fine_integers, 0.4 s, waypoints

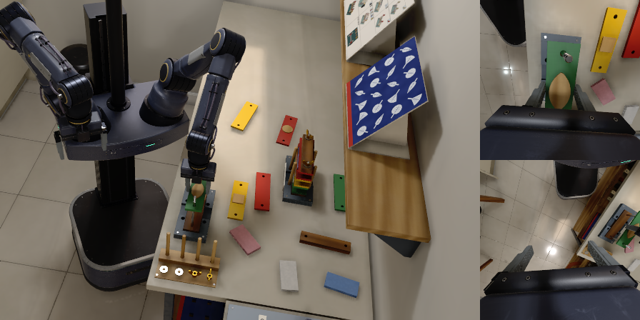R 391 -213 382, 0 0 -100, 0 100 0, 110. L 451 140 141, 2 4 -100, 51 86 5, 55. Base. Camera 1502 -373 1535, -59 37 -72, 41 90 13
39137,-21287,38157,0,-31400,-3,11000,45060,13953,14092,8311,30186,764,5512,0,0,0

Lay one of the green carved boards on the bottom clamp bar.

39130,-21299,38157,1,-31407,-4,11000,45075,13954,6975,8259,29967,1468,3970,2,-2,-2
